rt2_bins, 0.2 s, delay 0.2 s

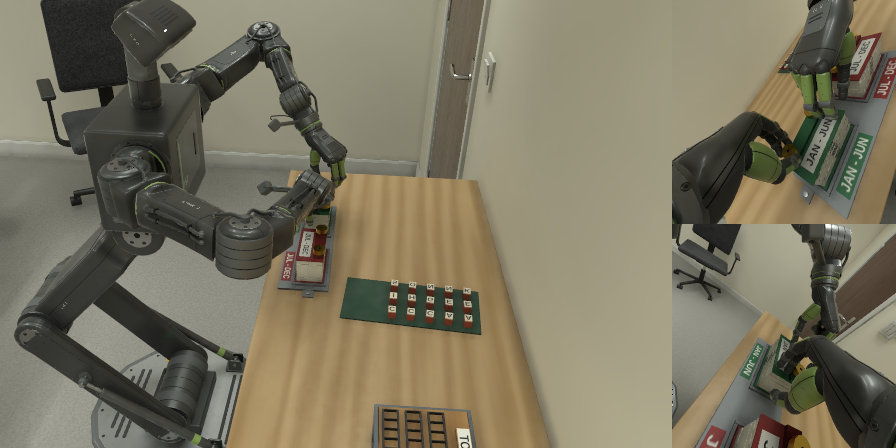R 372 26 76, 0 29 -96, 2 96 29, 33, tips 15 22 125, 24 71 125, 6 70 125, -10 41 65, -21 39 60. L 403 142 89, 6 -4 -100, -82 56 -7, 11, tips 28 -34 123, 23 -66 126, 5 -55 122, -10 -43 56, -22 -42 51. Base. Camera 469 -1238 880, -2 84 -55, 100 5 3

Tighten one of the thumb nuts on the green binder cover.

0 129 128 132 128 128 128 165 128 128 128 128 128 128 128 128 128 128 128 128 128 128 128 128 128 131 128 129 117 191 125 133 128 128 124 128 128 121 129 128 128 130 128 129 129 128 128 128
